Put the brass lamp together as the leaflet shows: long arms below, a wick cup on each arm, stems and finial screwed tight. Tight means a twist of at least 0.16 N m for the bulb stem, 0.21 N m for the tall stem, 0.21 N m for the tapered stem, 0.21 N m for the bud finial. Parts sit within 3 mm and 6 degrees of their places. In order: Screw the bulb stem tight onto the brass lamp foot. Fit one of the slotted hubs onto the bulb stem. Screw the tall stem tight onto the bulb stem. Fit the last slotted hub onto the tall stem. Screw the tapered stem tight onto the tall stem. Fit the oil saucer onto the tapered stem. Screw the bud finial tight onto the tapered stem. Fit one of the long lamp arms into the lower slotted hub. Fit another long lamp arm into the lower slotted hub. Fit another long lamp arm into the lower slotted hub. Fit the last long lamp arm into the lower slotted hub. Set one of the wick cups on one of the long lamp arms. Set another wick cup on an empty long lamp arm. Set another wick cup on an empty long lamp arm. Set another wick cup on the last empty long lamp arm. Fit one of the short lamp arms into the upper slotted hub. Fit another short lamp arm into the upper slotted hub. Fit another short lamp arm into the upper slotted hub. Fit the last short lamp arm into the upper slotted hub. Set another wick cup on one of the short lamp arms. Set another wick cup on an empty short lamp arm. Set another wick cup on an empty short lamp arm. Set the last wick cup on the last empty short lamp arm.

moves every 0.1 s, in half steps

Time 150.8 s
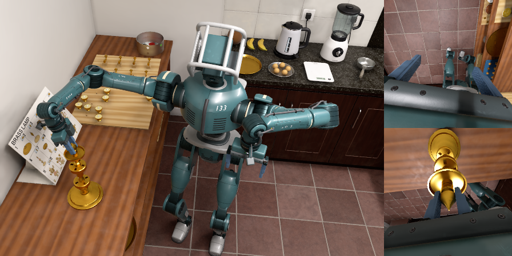C543 R393779501527596498506501600029e404737572 L559749455499600499406500534110e628707485

R497502498500610500500
R497502498501610498500
R497502498501610498500
R497502498500608500500
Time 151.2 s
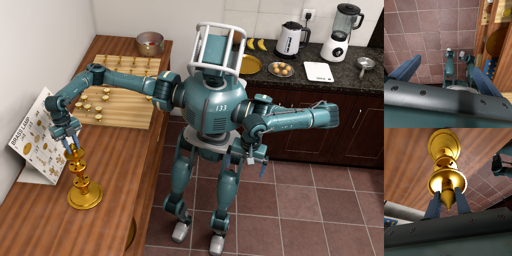C543 R393779501517596478577501564029e404742583 L559749455499600499406500534110e628707485

R497502500501602498500
R497502500501564498500
R500502500501524498513
hold
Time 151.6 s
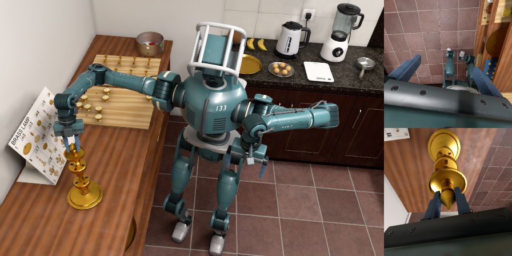C543 R392779501505596473598501520030e404745587 L559749455499600499406500534110e628707485

R500502500500500500500
hold
R500498500500492500500
R502500501503454500500e500482487
